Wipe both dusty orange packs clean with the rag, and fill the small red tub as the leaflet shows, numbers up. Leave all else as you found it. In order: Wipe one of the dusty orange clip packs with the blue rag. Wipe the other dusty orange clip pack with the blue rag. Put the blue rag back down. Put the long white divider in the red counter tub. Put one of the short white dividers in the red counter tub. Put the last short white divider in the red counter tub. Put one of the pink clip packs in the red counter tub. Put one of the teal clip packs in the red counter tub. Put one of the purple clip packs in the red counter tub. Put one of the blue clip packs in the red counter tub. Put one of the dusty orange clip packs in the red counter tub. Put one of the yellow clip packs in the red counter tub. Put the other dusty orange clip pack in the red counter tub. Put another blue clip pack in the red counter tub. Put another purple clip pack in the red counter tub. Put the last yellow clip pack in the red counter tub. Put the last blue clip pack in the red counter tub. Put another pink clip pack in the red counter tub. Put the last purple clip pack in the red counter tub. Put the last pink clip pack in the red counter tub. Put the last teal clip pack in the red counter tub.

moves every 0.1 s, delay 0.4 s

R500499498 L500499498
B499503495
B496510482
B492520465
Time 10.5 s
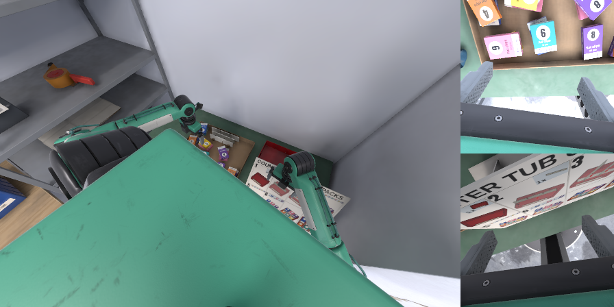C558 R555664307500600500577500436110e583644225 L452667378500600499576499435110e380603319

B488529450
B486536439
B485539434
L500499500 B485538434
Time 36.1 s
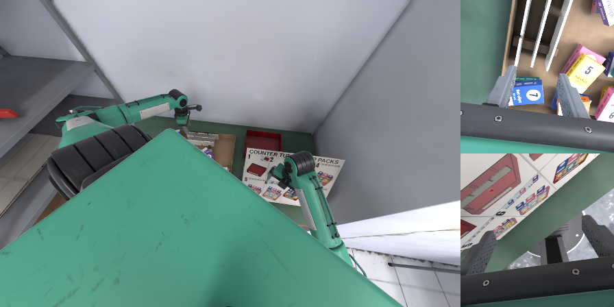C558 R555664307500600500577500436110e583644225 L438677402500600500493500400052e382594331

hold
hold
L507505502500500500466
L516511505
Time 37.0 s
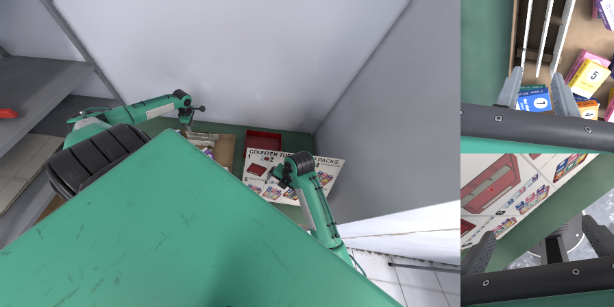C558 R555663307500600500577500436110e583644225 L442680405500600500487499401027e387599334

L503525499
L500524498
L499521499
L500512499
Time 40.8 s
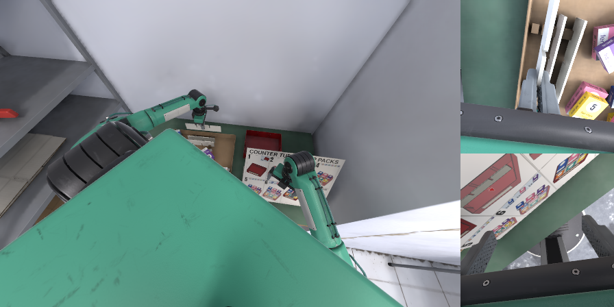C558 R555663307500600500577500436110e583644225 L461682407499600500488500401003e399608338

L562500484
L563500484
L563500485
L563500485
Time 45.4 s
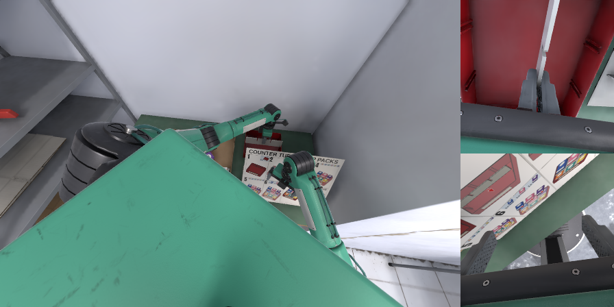C558 R555663307500600500577500436110e582644225 L551692388498599489483488402003e474625343

L500501495502500499500
hold
hold
L500508498
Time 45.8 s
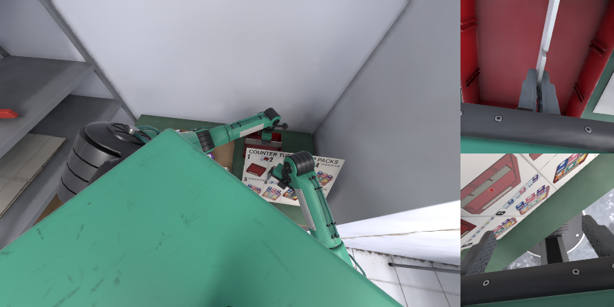C558 R555663307500600500577500436110e582644225 L551693386500600500483500401003e469628341

L500517498
L499521498
L500519498
L500511498
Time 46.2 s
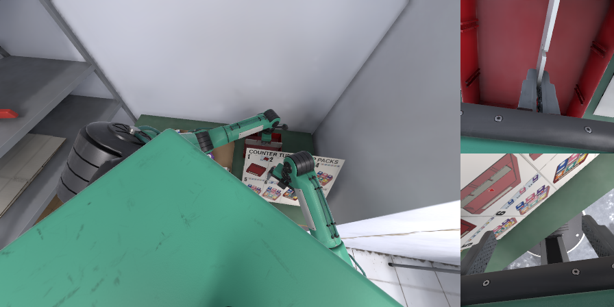C558 R555663307500600500577500436110e582644225 L551693386501600501483501401003e468629340

hold
hold
L499500498500500500515
hold
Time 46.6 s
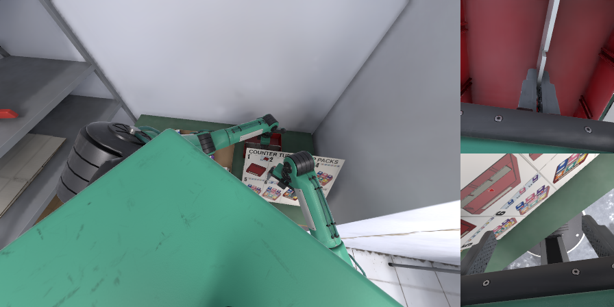C558 R555663307500600500577500436110e582644225 L551701386501600501483501401003e470630339

hold
L500498499
L500496499
L500487499
L498475499500499500534
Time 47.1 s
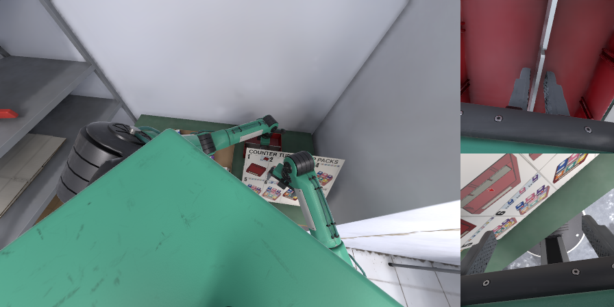C558 R555663307500600500577500436110e582644225 L551702386500600501483501401018e470630338

L492459499500497500500
L482448499500494500500
L467449499500489500500
L452456500500484501500
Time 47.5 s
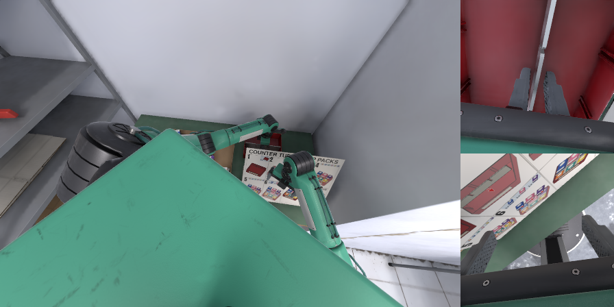C558 R555663307500600500577500436110e582644225 L551700386500600501483501401018e470630339

L443466499500481501500
L439470499500480500500
L437473499499479500500e451500491
L437474499499479500500
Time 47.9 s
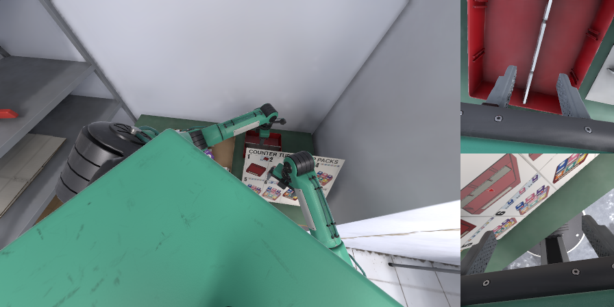C558 R555663307500600500577500436110e582644225 L543682386501600501492501400052e459629342

L437477499499481501500
L436479500500485501500e445482495
L435485501500490501500e440472497
L433491503500495501500
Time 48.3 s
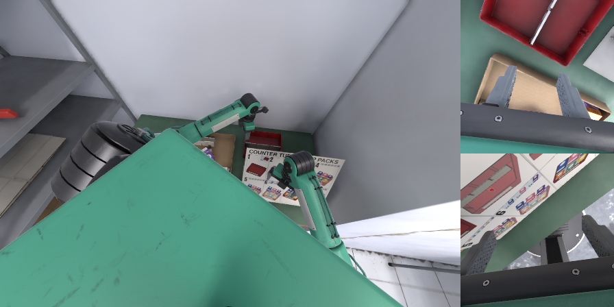C558 R555663307500600500577500436110e582644225 L519669386501600501520501402052e438629339

L435499504499501500500
L437505506499507500500
L438513508500515501500
L439520509500521501500
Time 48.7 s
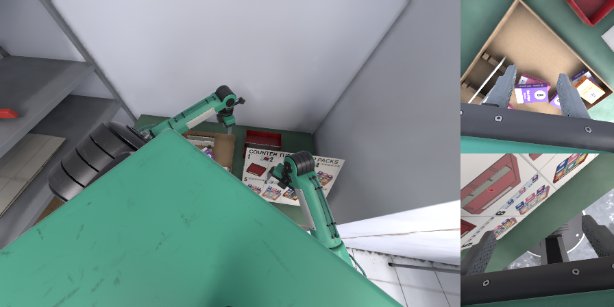C558 R555663307500600500577500436110e582644225 L492661387500600501541501409052e414622336

L443526510500525501500
L449528510500527501500
L462524508500524501500e488489494
L474518505500518500500
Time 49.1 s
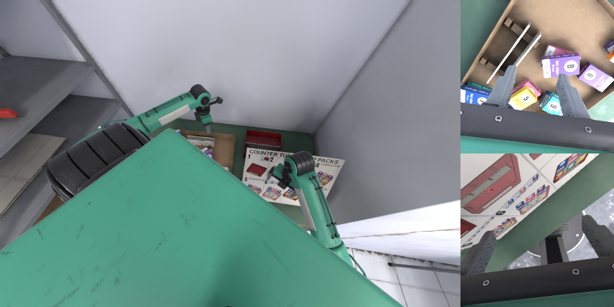C558 R555664307500600500577500436110e583644225 L465663390501600500533500406052e392609330

L488509502500509500500
L496502500
hold
hold
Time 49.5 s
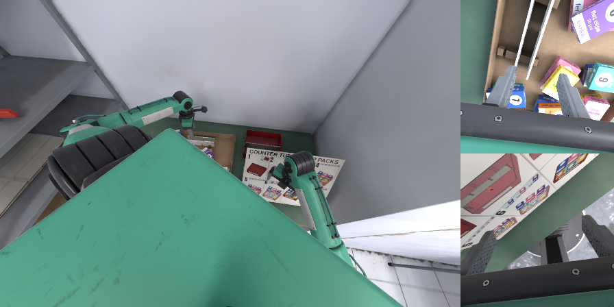C558 R555664307500600500577500436110e583644225 L444675394500600500497500400052e382599326

hold
hold
L501498498
hold
hold
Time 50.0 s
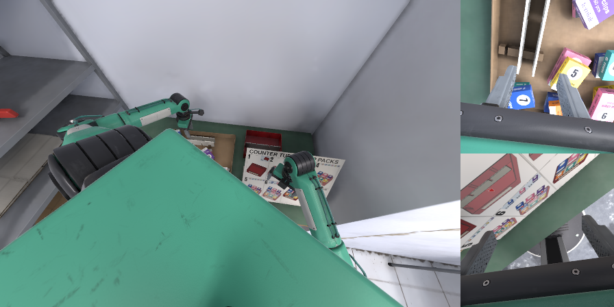C558 R555663307500600500577500436110e583644225 L441677395500600500489500401052e382599326

hold
L503509505500501500466
L506519512
L508528516
L508533516501501500500
L505534509
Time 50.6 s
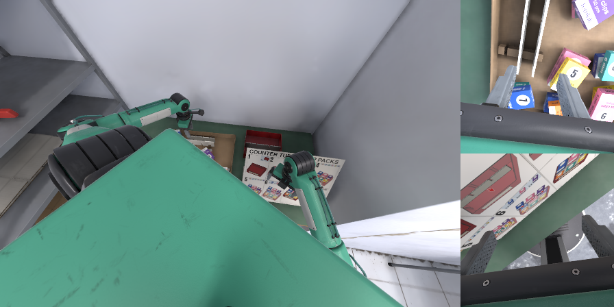C558 R555663307500600500577500436110e583644225 L441677395500600500489500401052e382599326

L502530502
L500526499
L500523498
L500515499
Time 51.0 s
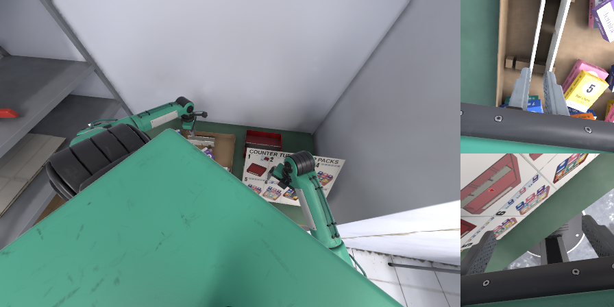C558 R555663307500600500577500436110e583643225 L444689401500600499488499401018e390607329

L500507499
hold
hold
L500498498500500500482
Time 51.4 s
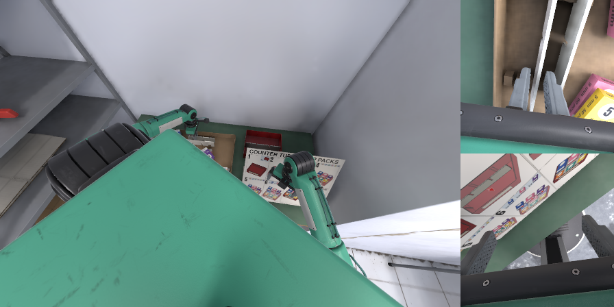C558 R555663307500600500577500436110e583644225 L445701402500600500487500401018e395614328

hold
hold
hold
hold
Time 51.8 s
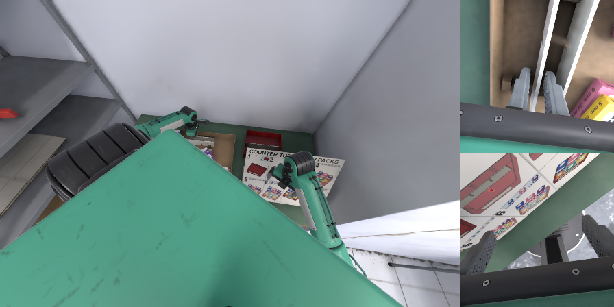C558 R555663307500600500577500436110e583643225 L444703402500600500487500401018e396615328

hold
L500489499
L500477499
L500462499
L500454498
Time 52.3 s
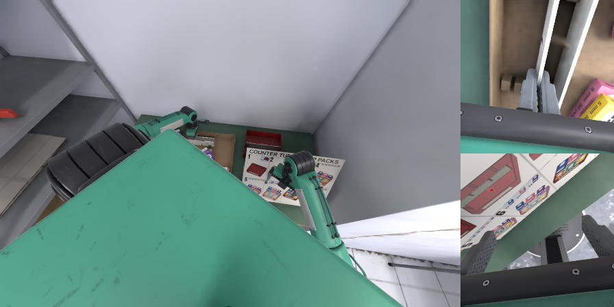C558 R555663307500600500577500436110e583644225 L444703402500600500487500401003e396615328

L500458498
L500470498e494490503
L501484499
L501494499
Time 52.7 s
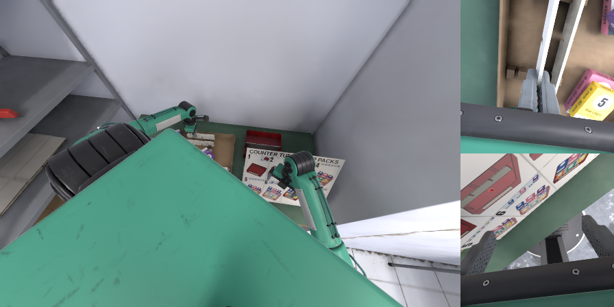C558 R555663307500600500577500436110e583643225 L444692402500600501487501401003e393610329

hold
hold
L510499498500504500500
L523499497500509500500
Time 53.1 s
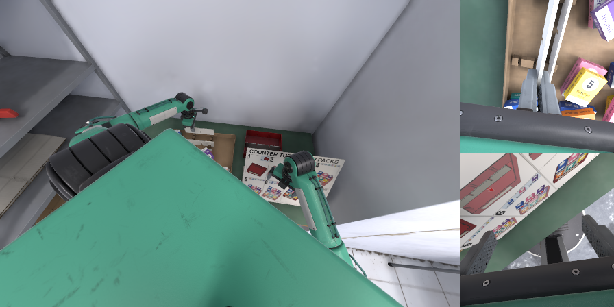C558 R555663307500600500577500436110e583643225 L445681402500600500488500401003e388605330

L541499496500516500500
L554499496500521500500
L560499496501523500500
L564499495501525500500
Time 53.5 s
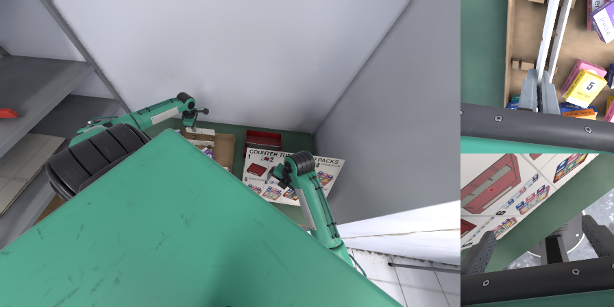C558 R555663307500600500577500436110e583643225 L448682402500600500484500401003e389605330

L564499494500525500500
L564499495500525499500
L564499496500525499500
L565499495500525500500
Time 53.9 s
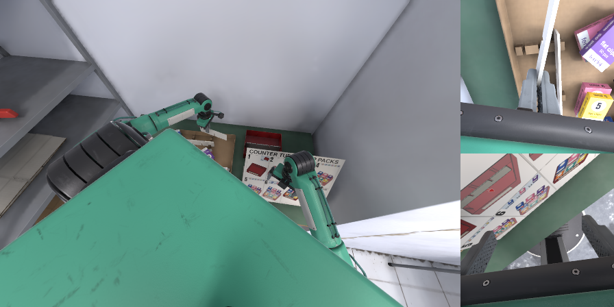C558 R555663307500600500577500436110e583643225 L470682401500600500454500411003e400611336

L565499495501525500500
L564499495501525499500
L564499495500525499500e556505509
L564499494500526500500e559503508
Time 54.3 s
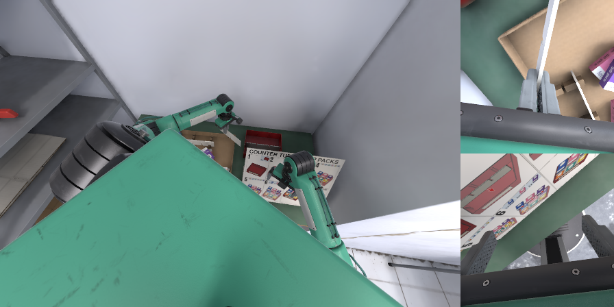C558 R555663307500600500577500436110e582643225 L497682399500600500425500434003e419618343

L563499490501525500500
L563499486501525499500
L561499482500524499500
L556499480500523500500
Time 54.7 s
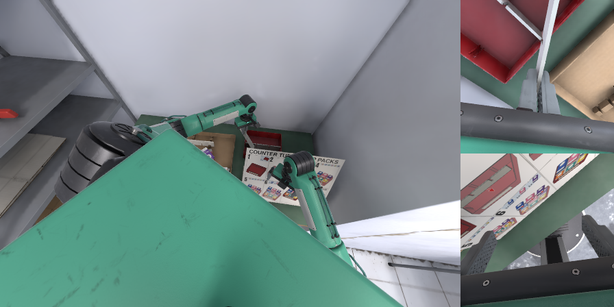C558 R555663307500600500577500436110e582644225 L524682398500600499406500466003e441621348

L543499482500518500500
L529498487500512499500
L514498493500506499500
hold
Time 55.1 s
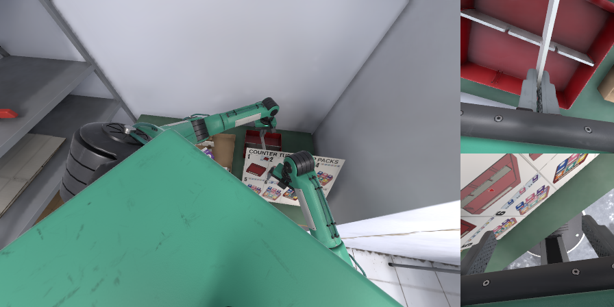C558 R555663307500600500577500436110e582643225 L547682393500600500400500498003e464620350

hold
hold
L503503510504499507500
L506507520508499513500
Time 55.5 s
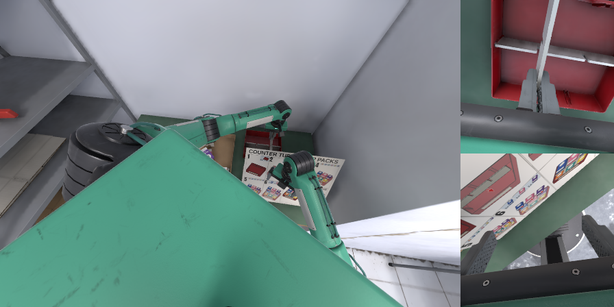C558 R554663307500600500577500436110e582644225 L561682388500600500402500517003e475618349

L507510519507499512500
L503512511505499508500
L499508502
L498501495
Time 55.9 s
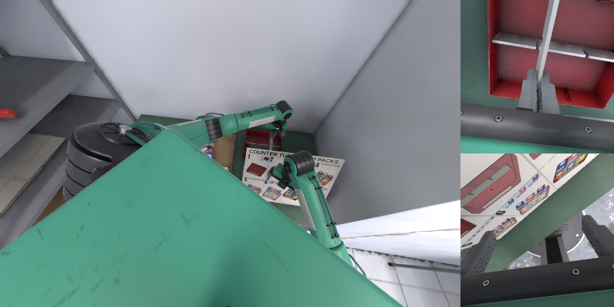C558 R555663307500600500577500436110e582644225 L562683391494600503402494517003e478617349

L497501495499500500500
L499503498497500501500
L501505499496500501500
L501505498497500500500
